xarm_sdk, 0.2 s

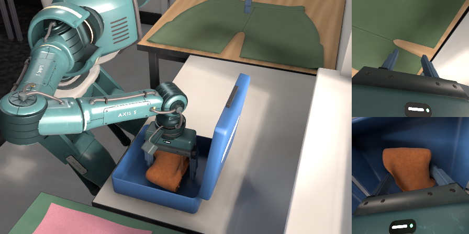R 357 -333 23, -1 0 -100, -100 4 1, 100. L 414 396 142, 0 -1 -100, 9 -100 1, 60. Base. Camera 601 -1065 785, -24 75 -62, 96 29 -1
right.set_servo_cartesian([356.7, -332.7, 22.5, 179.6, 0.0, -92.4])
right.set_gripper_position(772)
left.set_servo_cartesian([413.5, 395.6, 142.0, 179.3, 0.2, 5.4])
left.set_gripper_position(467)
base.move(0.0, 0.0, 0.0)

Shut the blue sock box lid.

right.set_servo_cartesian([356.9, -332.7, 42.6, 179.7, 0.0, -92.4])
base.move(-0.2, 0.0, 0.0)
